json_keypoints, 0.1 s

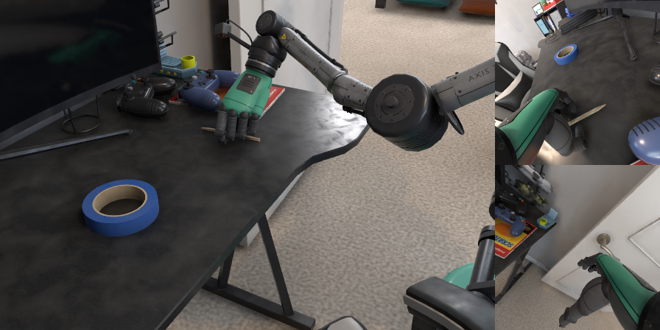R 602 -221 214, 0 0 -100, 100 0 0, 96, tips 15 -12 123, 21 106 124, 4 106 125, -13 107 122, -28 104 102. L 641 225 -4, 19 1 -98, 8 -100 0, 15, tips 17 -25 106, 17 -68 108, 6 -44 74, -10 -40 66, -21 -39 60. Camera 181 949 476, 43 -73 -54, -87 -49 -2
{"right": {"points": [602.4, -221.1, 334.4, 544.1, -221.0, 214.5, 660.1, -221.1, 214.2], "thumb": [14.9, -12.0, 123.1], "index": [21.1, 105.6, 124.2], "middle": [3.9, 106.3, 125.3], "ring": [-12.6, 106.7, 121.6], "little": [-28.1, 104.3, 102.2]}, "left": {"points": [618.2, 223.2, 113.8, 642.8, 207.4, -3.9, 640.1, 242.6, -3.9], "thumb": [16.9, -25.5, 106.5], "index": [17.1, -68.0, 108.0], "middle": [6.2, -43.6, 74.4], "ring": [-9.9, -40.1, 66.1], "little": [-21.3, -39.0, 59.7]}}

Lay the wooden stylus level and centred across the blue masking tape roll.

{"right": {"points": [602.5, -221.1, 334.5, 544.3, -221.0, 214.6, 660.3, -221.1, 214.4]}, "left": {"points": [618.3, 223.2, 113.6, 642.8, 210.0, -4.0, 640.5, 240.0, -4.0], "thumb": [17.9, -30.5, 106.5], "index": [18.1, -63.0, 108.0], "middle": [6.2, -43.7, 75.1], "ring": [-9.7, -40.2, 66.5], "little": [-20.6, -38.6, 59.3]}}
